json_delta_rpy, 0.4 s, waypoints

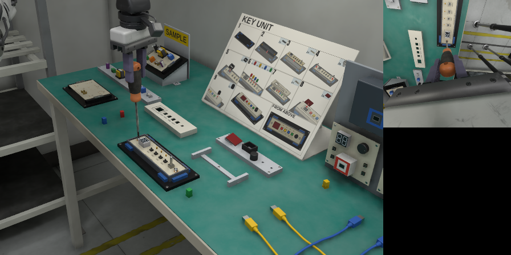R 565 -87 205, -1 2 -100, -95 -31 0, 31. Base. Camera 101 -936 602, 52 70 -49, 81 -59 2

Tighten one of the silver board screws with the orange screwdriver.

{"arm": {"position": {"x": 0.0, "y": 0.2, "z": -0.7}, "rotation": {"roll": 0.1, "pitch": 0.1, "yaw": 53.6}, "grip": 0.20}}
